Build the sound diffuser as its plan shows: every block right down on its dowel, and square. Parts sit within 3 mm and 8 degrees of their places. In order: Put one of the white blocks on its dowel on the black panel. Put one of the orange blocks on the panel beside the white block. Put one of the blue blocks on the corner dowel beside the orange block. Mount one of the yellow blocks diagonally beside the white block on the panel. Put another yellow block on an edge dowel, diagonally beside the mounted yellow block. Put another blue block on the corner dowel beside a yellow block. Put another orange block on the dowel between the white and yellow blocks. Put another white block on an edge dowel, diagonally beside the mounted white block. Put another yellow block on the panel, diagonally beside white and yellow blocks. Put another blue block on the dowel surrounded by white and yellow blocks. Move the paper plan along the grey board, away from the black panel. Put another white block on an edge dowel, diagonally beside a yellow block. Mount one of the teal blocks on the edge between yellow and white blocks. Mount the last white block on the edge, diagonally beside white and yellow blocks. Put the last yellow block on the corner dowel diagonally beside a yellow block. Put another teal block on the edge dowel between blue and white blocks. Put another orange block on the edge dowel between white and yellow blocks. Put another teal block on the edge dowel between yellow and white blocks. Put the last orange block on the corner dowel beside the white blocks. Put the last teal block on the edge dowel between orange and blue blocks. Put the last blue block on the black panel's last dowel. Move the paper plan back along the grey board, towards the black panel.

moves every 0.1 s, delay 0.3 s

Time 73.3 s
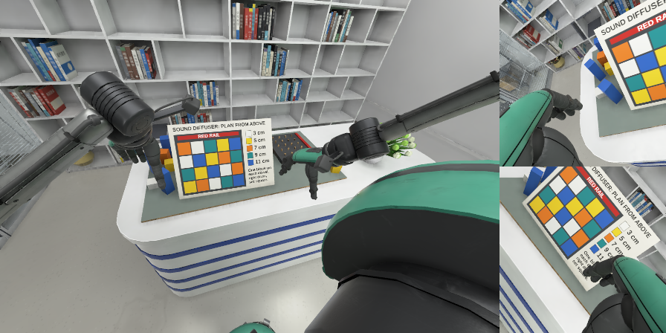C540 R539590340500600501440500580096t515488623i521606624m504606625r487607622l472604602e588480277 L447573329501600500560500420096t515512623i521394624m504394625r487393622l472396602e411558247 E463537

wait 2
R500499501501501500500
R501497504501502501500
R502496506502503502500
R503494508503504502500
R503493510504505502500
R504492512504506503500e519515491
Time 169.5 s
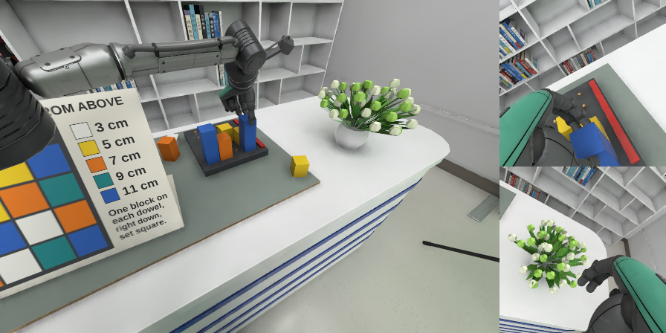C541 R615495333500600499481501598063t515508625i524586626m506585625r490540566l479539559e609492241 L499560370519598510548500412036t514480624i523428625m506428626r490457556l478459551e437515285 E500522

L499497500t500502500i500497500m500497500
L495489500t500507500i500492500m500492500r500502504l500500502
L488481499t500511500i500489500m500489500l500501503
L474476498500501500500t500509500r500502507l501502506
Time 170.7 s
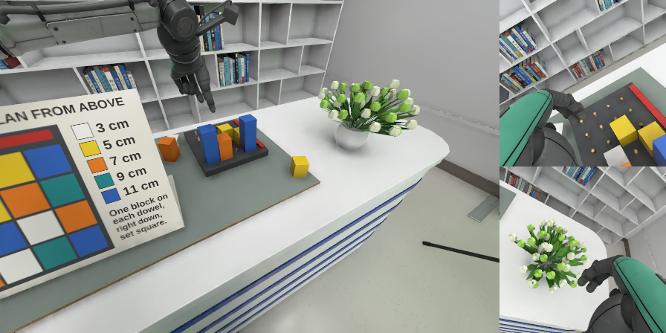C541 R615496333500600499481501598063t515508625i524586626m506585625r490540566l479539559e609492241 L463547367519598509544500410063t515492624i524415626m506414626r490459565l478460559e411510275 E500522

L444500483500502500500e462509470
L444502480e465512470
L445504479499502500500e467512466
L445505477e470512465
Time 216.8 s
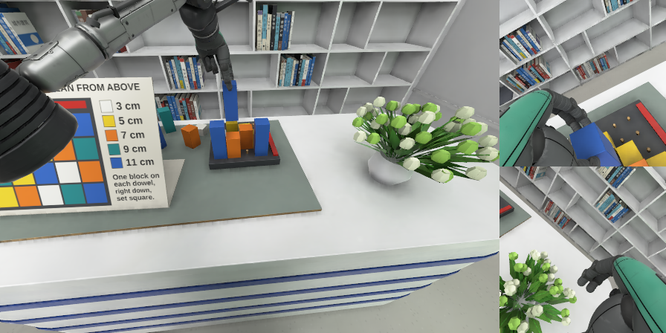C541 R615495333500600499481501598063t515508625i524586626m506585625r490540566l479539559e609492241 L486540384521598502512499401035t515480625i524429626m506429625r490457556l478458551e440518286 E500522

L500523499
L501529501
L501528502
L501523501
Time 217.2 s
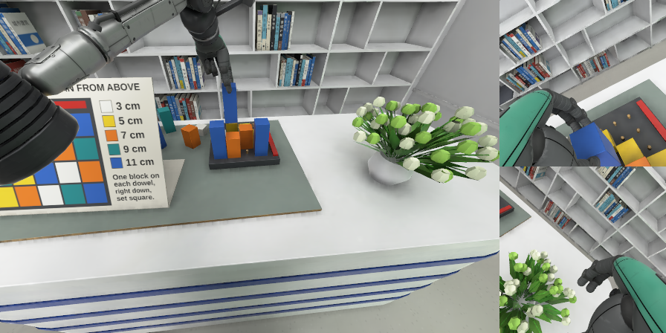C541 R615495333500600499481501598063t515508625i524586626m506585625r490540566l479539559e609492241 L486544383520598501511498401035t515480625i524429626m506429625r490457556l478458551e438521286 E500522

L500516499
L499512498
L499510499
L500510500
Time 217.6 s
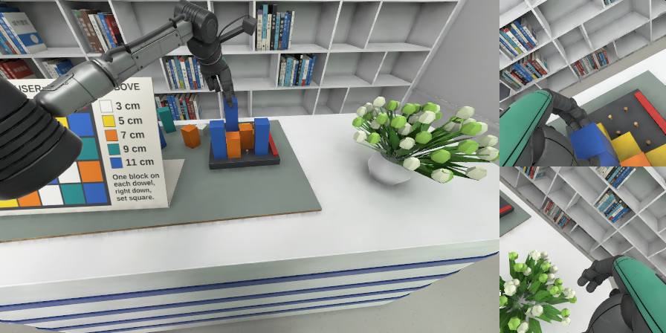C541 R615495333500600499481501598063t515508625i524586626m506585625r490540566l479539559e609492241 L486555384521598501511498401035t515480625i524429626m506429625r490457556l478458551e436526287 E500522

L500510500
hold
hold
hold
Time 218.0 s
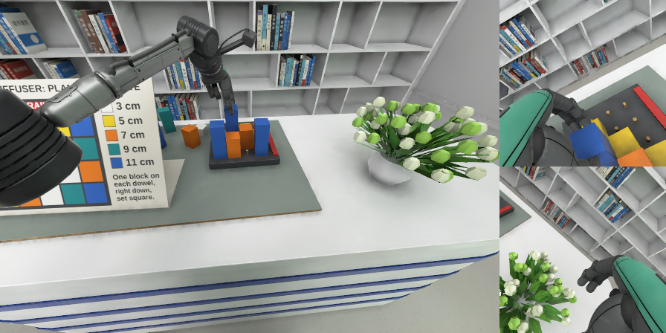C541 R615495333500600499481501598063t515508625i524586626m506585625r490540566l479539559e609492241 L486560384520598501512498401035t515480625i524429626m506429625r490457556l478458551e434529287 E500522

L500500500
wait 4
L501500499
Lt502487498i500506499m499505499
L500500500
hold
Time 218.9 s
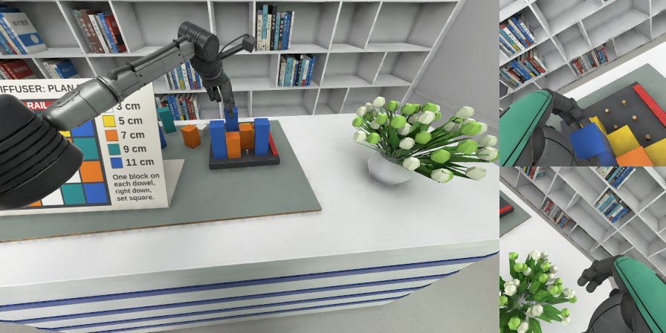C541 R615495333500600499481501598063t515508625i524586626m506585625r490540566l479539559e609492241 L486560384521598501512498401035t515480625i524429626m506429625r490457556l478458551e434529287 E500522

hold
Lt501489498i500505499
R501499498500501500500
R502497495500502501500 Lm500505499
R504495491500503501500
R505494487500504502500
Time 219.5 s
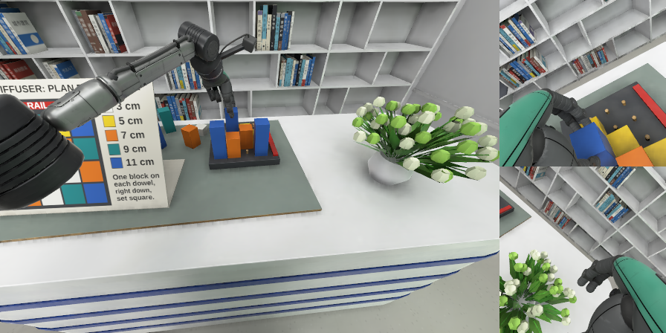C541 R615495333500600499481501598063t515508625i524586626m506585625r490540566l479539559e609492241 L486560384521598501511498401035t515480625i524429626m506429626r490457556l478458551e434529287 E500522

R507493483500505502500
R508493480500506503500e506499483
R509493477499507504500e505498481 Le499497500
R509493475499508505500e506500479 Lt501490498
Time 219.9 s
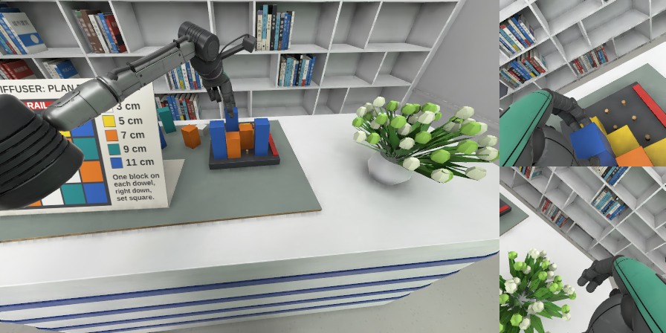C541 R617493329498600500485500599063t515508625i524586626m506585625r490540566l479539559e611493237 L486560384521598501511498401036t515480625i525429626m506429626r490457556l478458551e434529287 E500522

R510495473499509506500e509503478
R510497471499509507500e510506476
R509499469499509508500e510509475 Lt501487498m500505498
R507501469499510508500e510511475 Lt501486497i499506499m500506498
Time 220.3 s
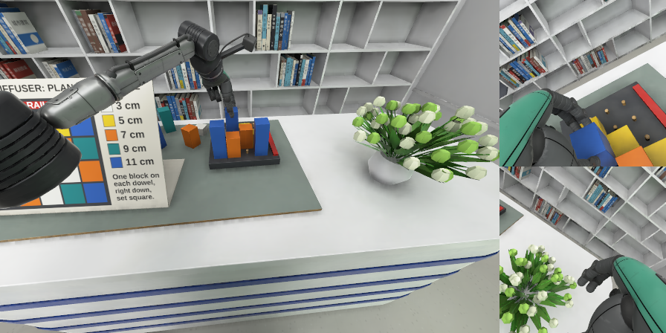C541 R621491319492600500496500600063t515508625i524586626m506585625r490540566l479539559e614493228 L486560384521598501511498401036t515480624i525429626m506429626r490457556l478458551e434528287 E500522

R504503469498510509500e510513476 Lt501485497
R502505470497509510500e509514477 L500500500i499507499
R499508472497508511500e510518480
R496510475497507511500e510521482
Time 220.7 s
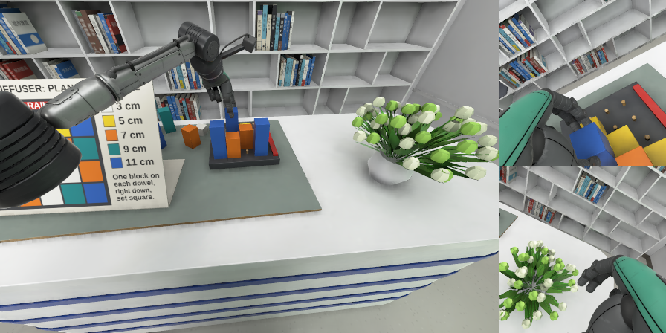C541 R624491305479598501512501599063t515508625i524586626m506585625r490540566l479539559e618497218 L486560384521598501511498401035t515479624i524429626m506429625r490457556l478458551e434528287 E500522

R492512478497507511500e509523484 Lt501486497
R488513480497506511500e509524489
R483513483497504511500e508525492
R479511486497503510500e507524496 Lt501487498i499506499
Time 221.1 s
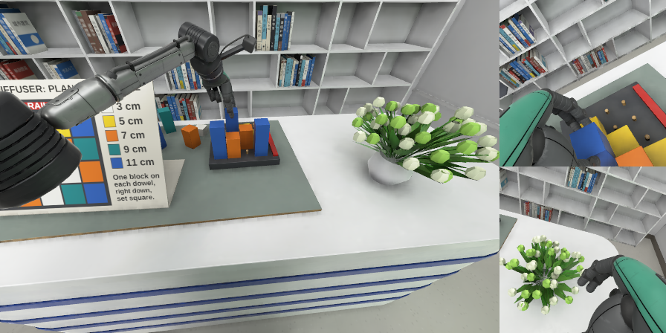C541 R622495295464593501522507597063t515508625i524586626m506585625r490540566l479539559e622506210 L486561384521598501511498401035t515479624i524429626m506429625r490457556l478458551e434528287 E500522

R475511488496502509500e506522499
R472509490496501507500e505521503 Lt501488498
R470507492496500506500e505521508 Lm499505499
R468506493497500504500e504519510
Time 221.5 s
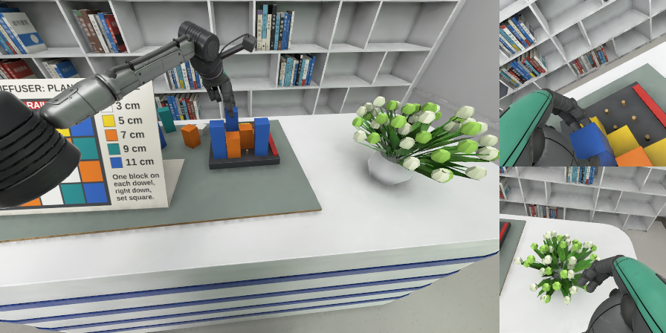C541 R615499289453588501526513596063t515508625i524586626m506585625r490540566l479539559e626516208 L486560384521598501511499401035t515480624i524429626m506429625r490457556l478458551e434528287 E500522

R466504493497499503500e503515512
R465503493e502513514
R466501493498499501500e502510517 Lt501489498i500505499
R467500493499499499500e501508517
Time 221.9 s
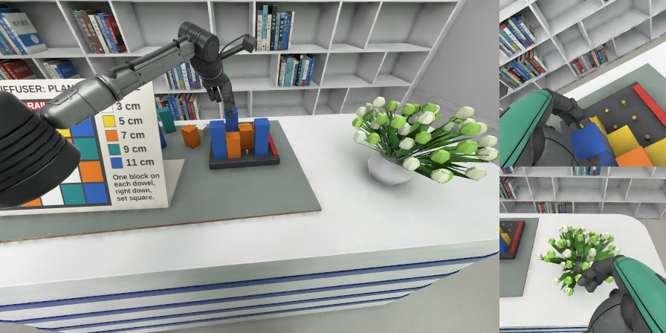C541 R603502286446584498526519595063t515508625i524586626m506585625r490540566l479539559e627524212 L486561384521598501511499401035t515480624i524429626m506429626r490457556l478458551e434528287 E500522

R467500493499499498500e500505518
R465502494501496494500e498503520 Lm500504499
R458507496503488488500e497500526 Le500498499
R453512498506481481500e494498532
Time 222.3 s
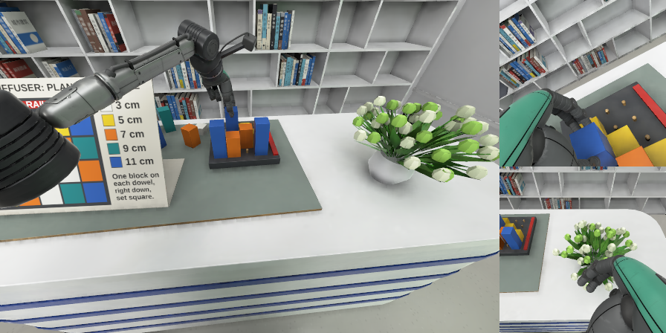C541 R589503283446584495524521595063t515508625i524586626m506585625r490540566l479539559e627527218 L486560384521598501512498401036t515480624i524429626m505429626r490457556l478458551e434528287 E500522

R452514498508477477500e493495535 Le499500500
R457513498509478477500e493493532
R465511496508481480500e493492526
R472509495507484484500e493492520 Lt501488498i499506499m500505498e500503501
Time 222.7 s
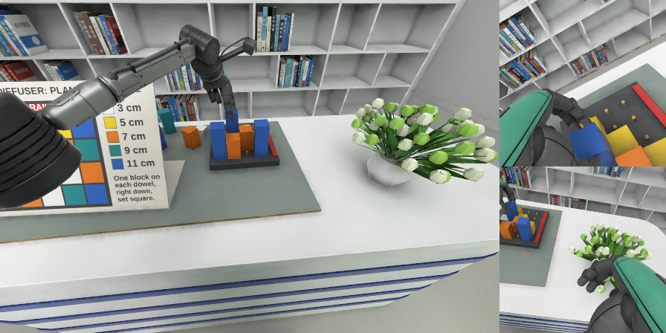C541 R573507282464593492510512599063t515508625i524586626m506585625r490540566l479539559e626527231 L486561384521598501511498401036t515480624i524429626m506429626r490457556l478458551e434528287 E500522

R479507496506487487500e494494514
R485506497505491491500
R491503498503494494500 Lt501486497
R496501498 Lt501485497i499507498m500506498
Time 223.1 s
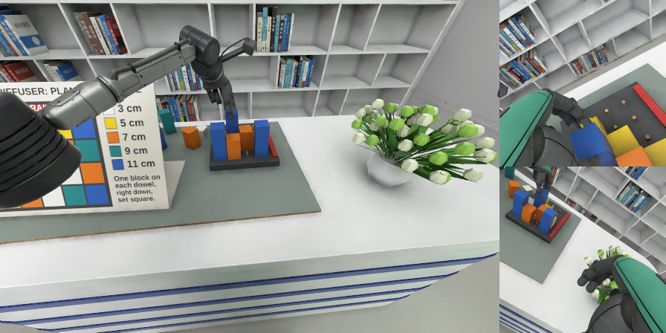C541 R560512281492600497487502599063t515508625i524586626m506585625r490540566l479539559e623524240 L486561384521598501511499401035t515480624i524429626m506429625r490457556l478458551e434529287 E500522

R499500499
Li499508498m500507498
Lt502483496
Lt502481496i499509498m500508498
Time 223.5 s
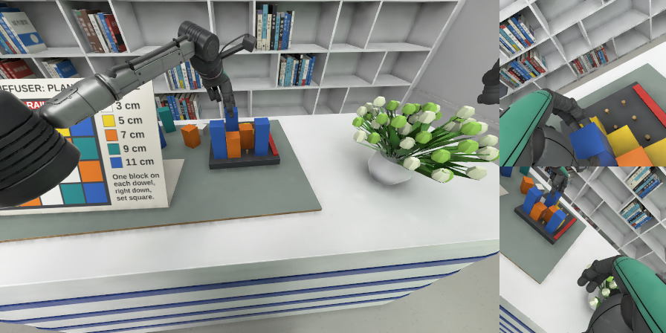C541 R557513280500600500480500598063t515508625i524586626m506585625r490540566l479539559e622522241 L486560384521598501511498401035t515479624i524429626m506429625r490457556l478458551e434528287 E500522

hold
Lm500509498
Lt502482496
R500500501
Lt501483496m499508497
hold
Lt501484497i499508499m500507498
hold
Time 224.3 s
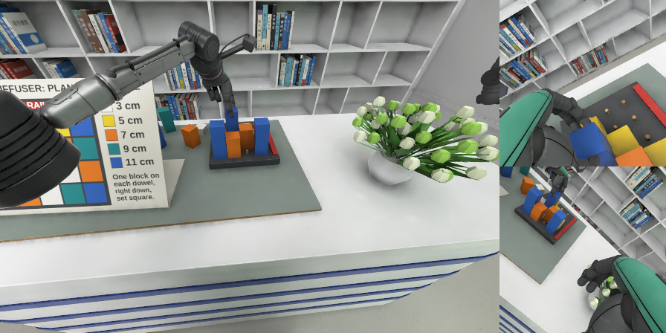C541 R557513280500600500480500598063t515508625i524586626m506585625r490540566l479539559e622523241 L486560384521598501511498401035t515479624i524429626m506429625r490457556l478458551e434528287 E500522

Lt501488498i499506499m500505499
Lt500497499i500502499m499502499
L500499500t500501500i500499500m499500500
Lt500501500i500498500m500499500
Lt500501500i500498500m500498500
Lt500502500i500497500m500497500
L500497499t500506500i500493500m500493500r500501502l500501501
L500494500t501510500i500488500m500488500r500501504l501502503
L500489500l501502506
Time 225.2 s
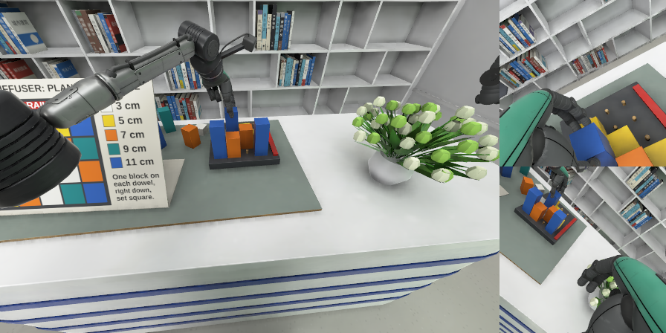C541 R557513280500600500480500598063t515508625i524586626m506585625r490540566l479539559e622523241 L486560384521598501512498401042t514483624i524426626m506426626r490457556l478458551e434528287 E500522

L500480500m501494500r500501506l500500504
L500472499l500501503
L500469499r500501505l500500502
L500472499r500500502
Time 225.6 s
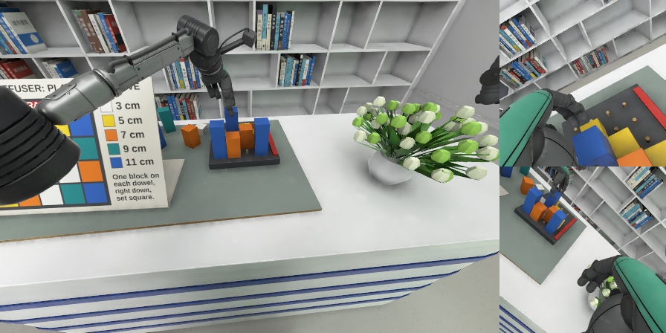C541 R557513280500600500480500598063t515508625i524586626m506585625r490540566l479539559e622523241 L486554384521598501511498401062t515492624i524415626m506415626r490459562l478460556e435526287 E500522

L500478500r500500502l501500502
L501485500
L500492500
hold
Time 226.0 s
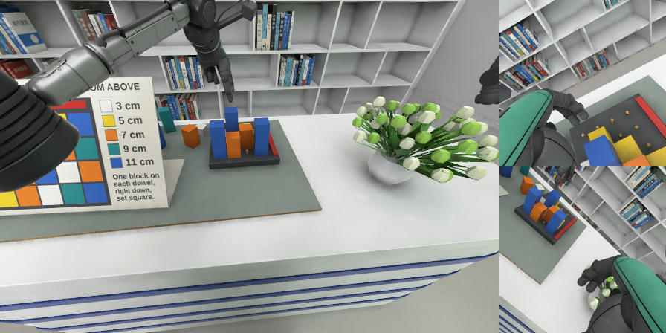C541 R557513280500600500480500598063t515508625i524586626m506585625r490540566l479539559e622523241 L486545383520598501511498401062t515492624i524415626m507415626r490460565l478460558e439521286 E500522

hold
hold
B502504503
B506514511
B511528522
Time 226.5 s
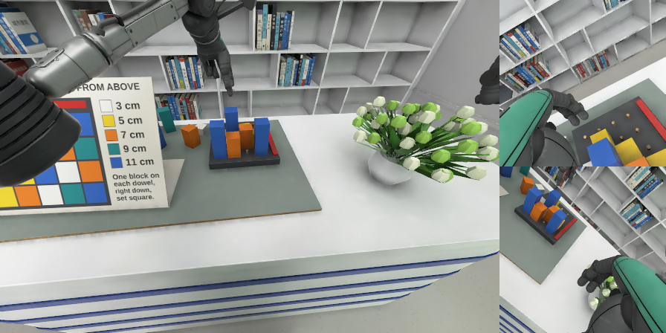C541 R557513280500600500480500598063t515508625i524586626m506585625r490540566l479539559e622523241 L486543384520598501512498401062t515492624i524415626m507415626r490460566l479461559e440520286 E500522

B516542533
B520552541
B522558545
B522559546
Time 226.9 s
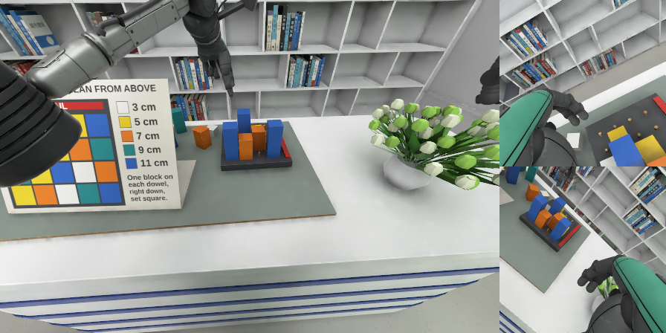C541 R557513280499600500480500598063t515508625i524586626m506585625r490540566l479539559e621523241 L486543384520598501511499401062t515492624i524415626m507415626r490460566l479461559e439520286 E500522

R501499498 B520556544
B518549538
B514538530
B510525519
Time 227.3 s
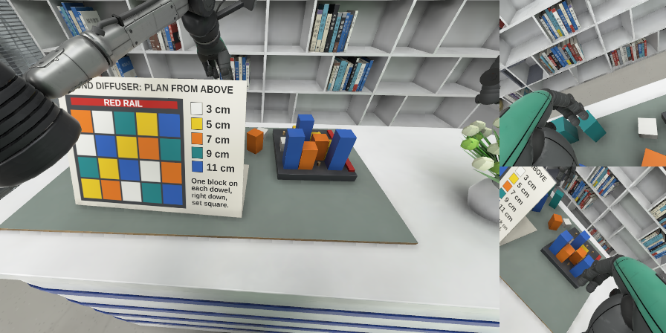C541 R557513280500600500480500598063t515508625i524586626m506585625r490540566l479539559e626522238 L486543383521598501512498401062t515492624i524415626m507415626r490460566l479461559e444520286 E500522

hold
hold
hold
hold
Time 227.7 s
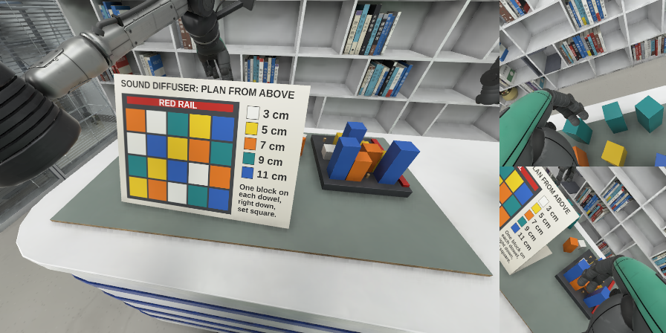C541 R558512280501600500480500598063t515508625i524586626m506585625r490540566l479539559e623522241 L486543383521598501512498401062t515492624i524415626m507415626r490460566l479461559e440520286 E500522

hold
hold
hold
hold
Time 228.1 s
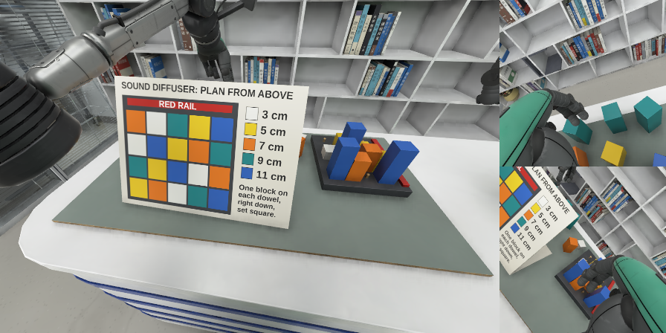C541 R558513280500600500480500598063t515508625i524586626m506585625r490540566l479539559e622523241 L486543384520598501511498401062t515492624i524415626m507415626r490460566l479461559e440520286 E500522

hold
hold
hold
Le499496499
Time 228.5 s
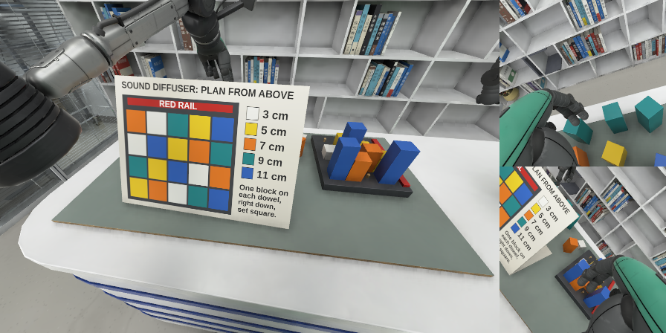C541 R558513280500600500480500598063t515508625i524586626m506585625r490540566l479539559e622523241 L486543384520598501512498401062t515492624i524415626m507415626r490460566l479461559e439520286 E500522

Le498491498
Le498487497
Le499486497
Le499486496
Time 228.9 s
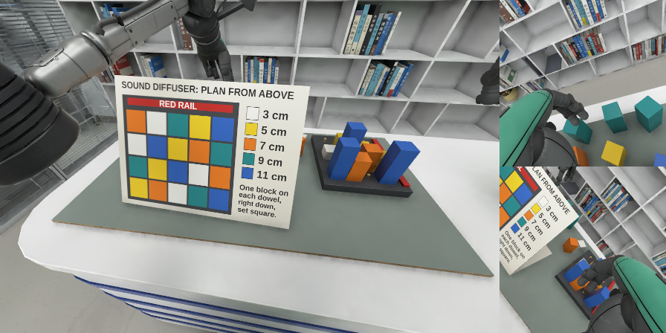C541 R558513280500600500480500598063t515508625i524586626m506585625r490540566l479539559e622523241 L486544384520598501511498401062t515492624i524415626m507415626r490460566l479461559e439518286 E500522

Le500486496
Le502485496
Le503486496
Le503486495
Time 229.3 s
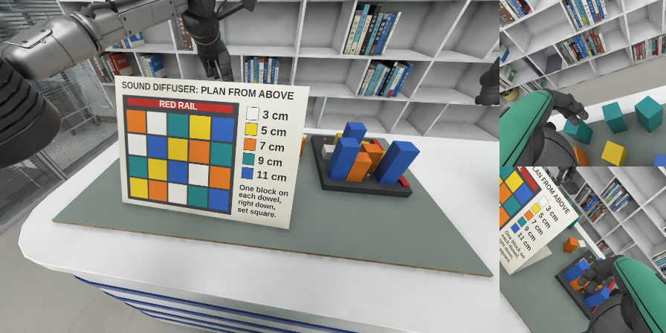C541 R558513280500600500480500598063t515508625i524586626m506585625r490540566l479539559e622523241 L486543384520598501512498401062t515492624i524415626m507415626r490460566l479461559e439513284 E500522

hold
hold
hold
hold
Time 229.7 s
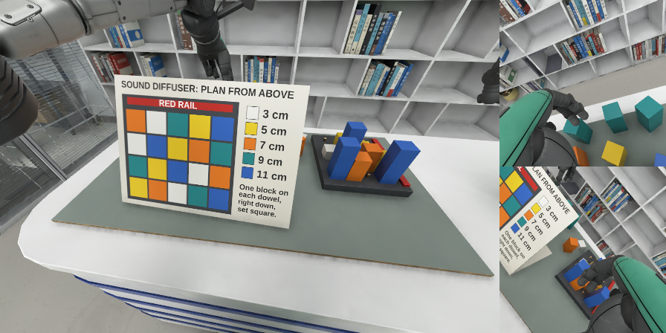C541 R558513280500600500480500598063t515508625i524586626m506585625r490540566l479539559e622523241 L486543383520598501511499401062t515492624i524415626m507415626r490460566l479461559e440508283 E500522

hold
Re501498495
Re502494490
Re503492486
Re503492486
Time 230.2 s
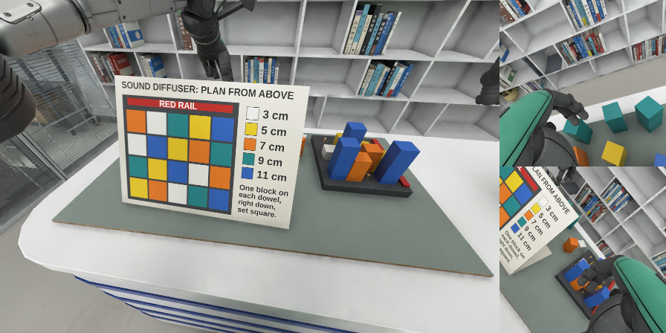C541 R558513280500600500480500598063t515508625i524586626m506585625r490540566l479539559e622522240 L486543384520598501512498401062t515492624i524415626m507415626r490460566l479461559e440508283 E500522

Re503494487
Re502494489
Re502495489
hold
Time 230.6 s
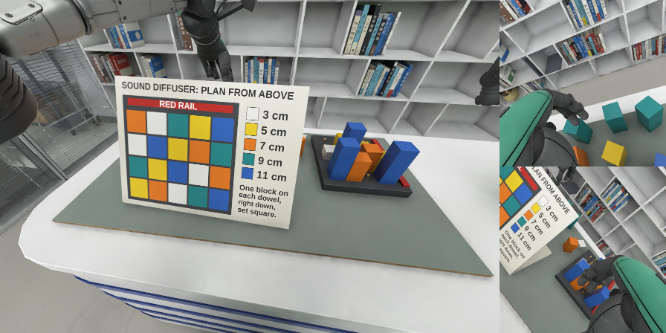C541 R558513280500600500480500598063t515508625i524586626m506585625r490540566l479539559e623519235 L486544384520598501511498401062t515492624i524415626m507415626r490460566l479461559e440508283 E500522

hold
hold
L500499500
hold
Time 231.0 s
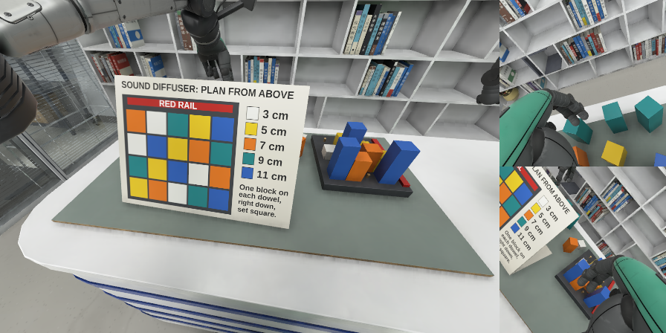C541 R558513280500600500480500598063t515508625i524586626m506585625r490540566l479539559e624518232 L486543384520598501511498401062t515492624i524415626m507415626r490460566l479461559e440508283 E500522

hold
R495500507499502500500t500504500i500496500m500496500 L494493496499501500500t500495500i500504500m500505500
R489500516498503500500t500509500i500491500m500490500 L487485492498502501500t500489500i500509500m500510500
R480500529496505499500t500511500i500489500m500488500e486483528 L475476486497505503500t500488500i500511500m500512500e482484492
R474501538495507499500t500511500i500489500m500489500 L466473480495507505500t500489500i500511500m500506500
R469501545495508500500t500504500i500494500m500495500 L459469476494508505500t500497500i500506500m500506500
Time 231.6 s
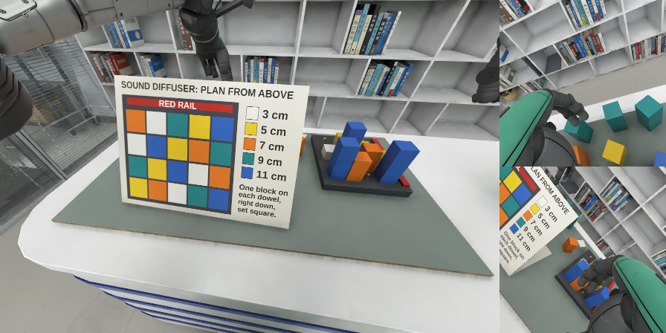C541 R556513283499600499482501598055t515511625i524582626m506581625r490540566l479539559e622516236 L484540382520598499510497401054t515488624i524419626m507419626r490460566l479461559e438506282 E500522

R468502547495509500500t500503500i500496500m500497500 L456470474493509505500t500498500i500504500
R468502549495509500500t500502499 L455470473493509506500i499503499m500502499
R468502549495509500500t501511498i499494499m500494499r500501498l500500499 L454472473493509506500t500489498i499506499m500505498r500500498l500500499
R468502549495509500500t500503500i500498500m500499500r500501500l501500500e460485533 L454473472493510506500t499500500i500500499m500501500r500501500l500500501e482487487
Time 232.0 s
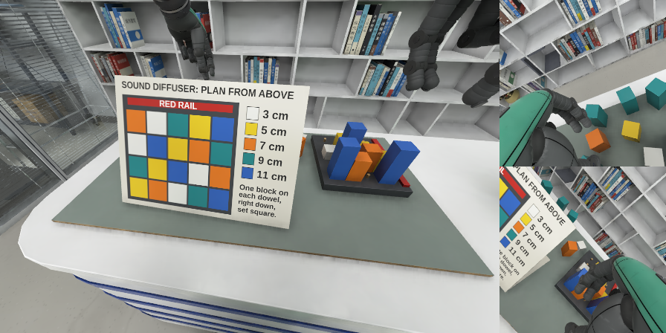C541 R545513299499600491492509599036t515520625i524571626m506571625r490540566l479539559e612508252 L468529373513599491500491400035t515479624i524429626m507429626r490460566l479461559e428500278 E500522

R468502548495509500500t500500501i500501500m500501500r500500501e457485530 L453477472492510506500t500494499i500502500m500504500r500500499l500500499
R468503548495509500500l500500501e454487528 L456485473493509506500t500503501i500497501m500498501r500500501l500500501
R468506547496509500500t500498500 L461496476493508505500
R471509544496508500500 L473507484495505504500
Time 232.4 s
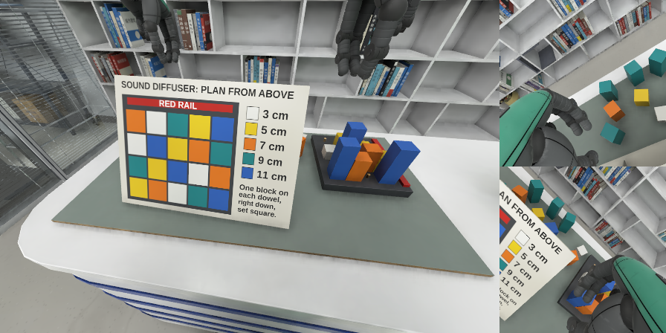C541 R532514319498598482504518598029t515525624i523569625m506569625r490540566l479539559e596502266 L449518362502598481489482402028t515475624i524432625m507431625r490460565l479461559e420495272 E500522

R475512537497507500500 L485514491497503502500
R483513526498505500500 L495511497t500501500
R490513516499503500500
R497508507 L501499499
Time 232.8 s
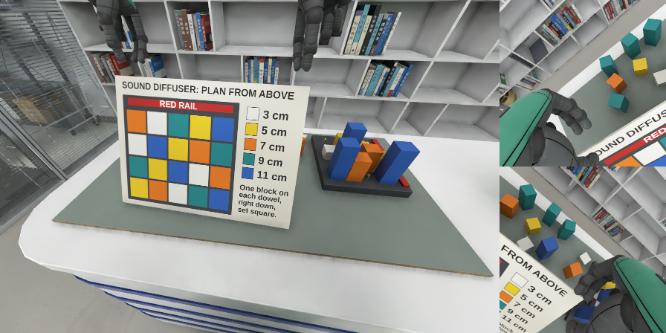C541 R519518338496597475516525595032t515523624i523570625m506570625r490540566l478539560e578500275 L437521355495597475482474405031t515476624i523430626m507430625r490460566l478461560e412496268 E500522

hold
hold
hold
hold
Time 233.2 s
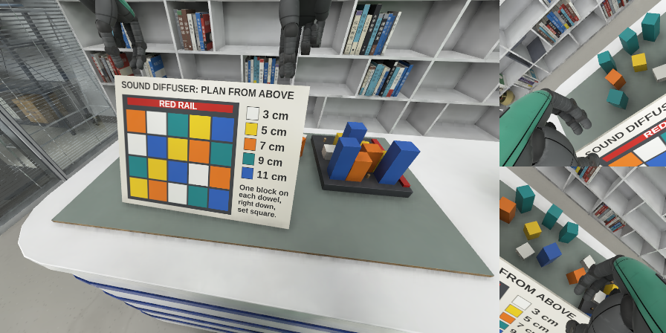C541 R518521340496596474518526595032t515523624i523570625m506570625r490540566l478539560e573502278 L437521355495597475482474405031t515477624i523430626m507430625r490460566l478461560e411496268 E500522

R500506498t500505500i500495500m500495500 L500507498t500495500i500506500m500505500
R499512496 L500513496
R499517495t500505500i500495500m500495500 L499518495t500495500i500507500m500505500
R499517495t500504500i500495500m500495500 L499517495t500496500i500507500m500505500
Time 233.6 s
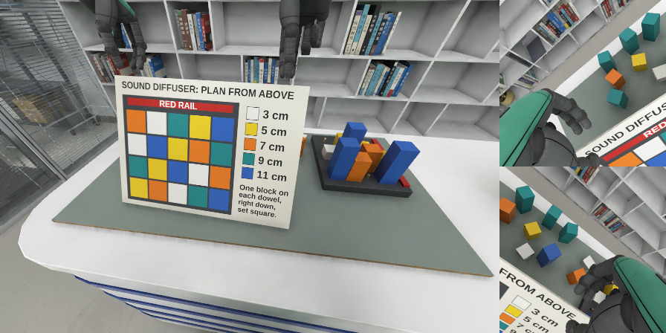C541 R518521340495597475518526595030t515524624i523570625m506569625r490540566l478539560e574502278 L437522355495597475482474405030t515476624i523431626m507431625r490460566l478461560e410497268 E500522

R500515496t500504500i500495500m500495500 L500515495t500496500i500506500m500505500
R499511497t500504500i500494500m500495500 L500511496t500496500i500507500m500506500
R500506498t500504500i500494500m500495500 L499507498t500496500i500507500m500506500
R500503498t500504500i500494500m500495500 L500503499t500496500i500507499m500506500
